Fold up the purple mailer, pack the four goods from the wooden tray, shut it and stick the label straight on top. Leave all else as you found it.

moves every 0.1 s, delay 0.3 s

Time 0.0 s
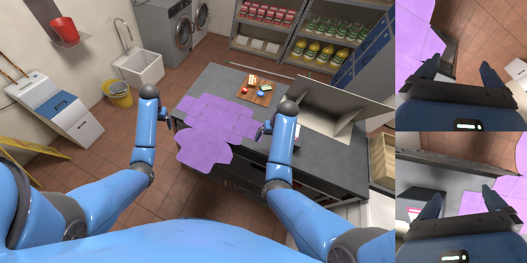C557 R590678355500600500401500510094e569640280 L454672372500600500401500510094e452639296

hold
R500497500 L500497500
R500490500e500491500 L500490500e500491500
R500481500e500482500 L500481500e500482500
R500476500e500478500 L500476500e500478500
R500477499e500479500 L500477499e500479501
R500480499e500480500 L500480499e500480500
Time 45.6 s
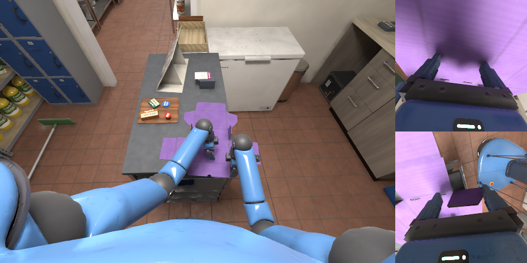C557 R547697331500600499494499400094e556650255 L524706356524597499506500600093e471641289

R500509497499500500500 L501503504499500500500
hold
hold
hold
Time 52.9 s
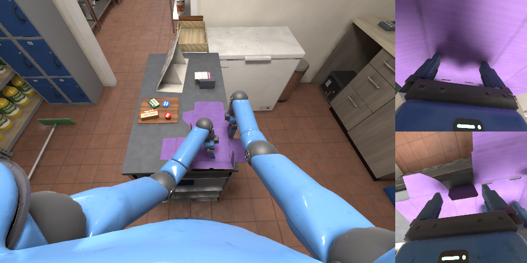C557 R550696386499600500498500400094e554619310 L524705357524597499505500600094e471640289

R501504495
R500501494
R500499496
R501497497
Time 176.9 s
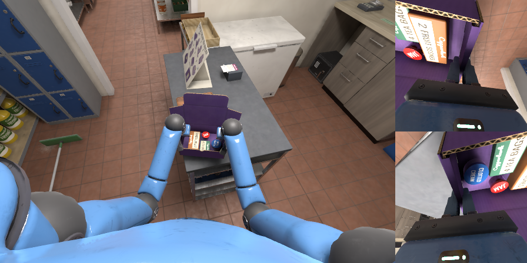C557 R537683361504593537401500511013e551647264 L483682367504593537401500511013e457648272

B499490510
B500494506
hold
B500496502
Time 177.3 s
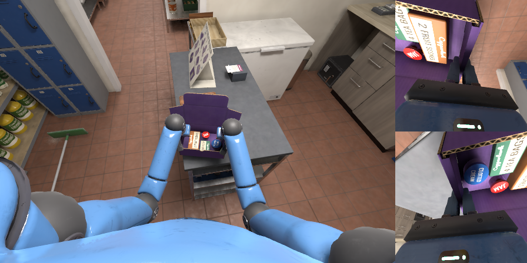C557 R537683362504593537401500511013e551647264 L482682367504593537401500511013e456648272

B500491504
B500485506
B500480508
B500475511
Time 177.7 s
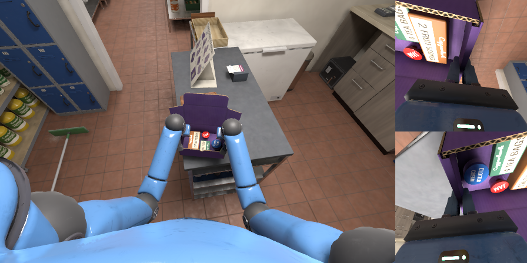C557 R538683361505593537401501511013e553647263 L483683367504593537401500511013e458648271

B500470514
B500465516
B500461518
B500457519
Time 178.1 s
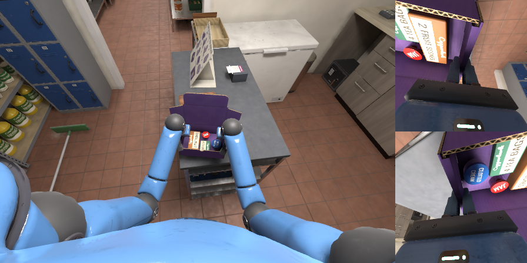C557 R538683361504593537401500511013e552647264 L483682367504593537401500511013e457648272

B500453521
B501449523
B501446524
B501444525
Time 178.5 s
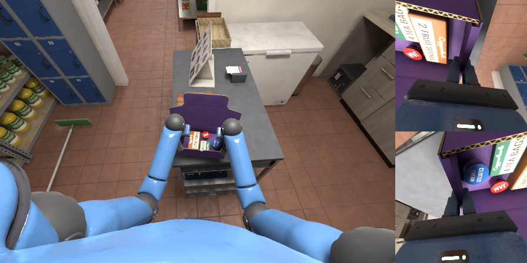C557 R538683361504593537401500511013e552647264 L483682367504593537401500511013e457648271

B501442527
B501440528
B501438528
B501437528
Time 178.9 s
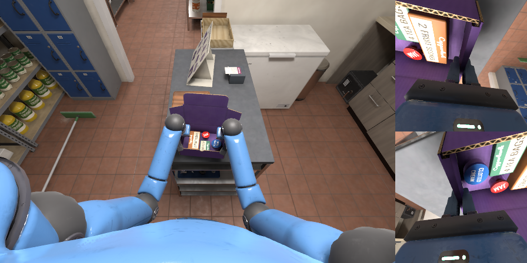C557 R537683361504593537401500511013e552647264 L483682367504593537401500510013e457648272

B501436529
B501436529
B502437528
B502438528
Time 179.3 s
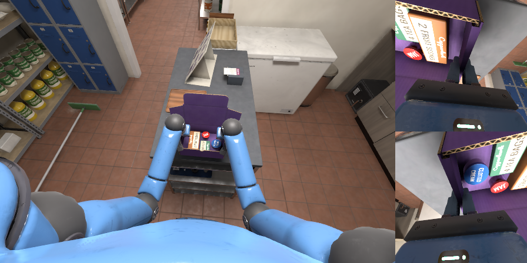C557 R538683362504593537401500511013e552647264 L483682367504593537401500511013e457648272

B501439528
B501441527
B501443525
B501445524
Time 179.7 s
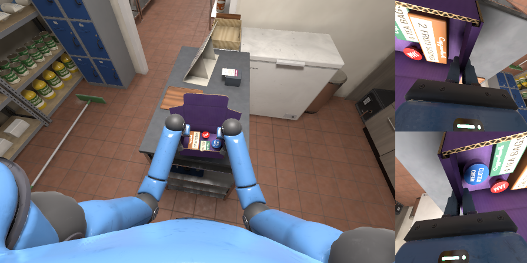C557 R537683361504593537401500511013e551647264 L483682367504593537401500510013e457648271

B500449523
B500453522
B500456520
B501459518
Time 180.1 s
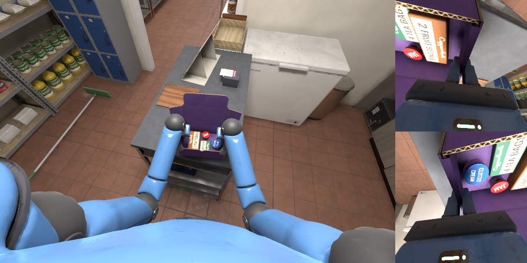C557 R537683362504593537401500511013e551647264 L482682367504593537401500510013e456648272

B501464517
B500469514
B500474512
B500479510
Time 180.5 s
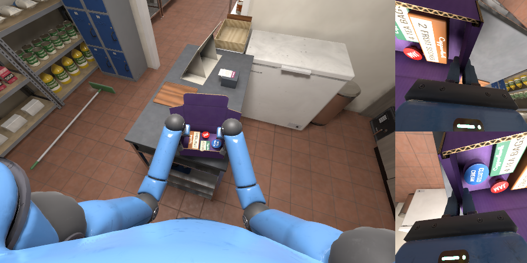C557 R537683362504593537401500511013e551647264 L482682367504593537401500510013e456648272

B500484507
B500489505
B500495503
B500497502
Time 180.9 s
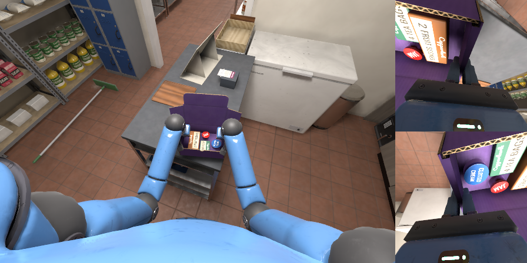C557 R537683361504593537401500511013e551647264 L482682367504593537401500510013e456648272

B501494505
B502489511
B503483517
B504477523
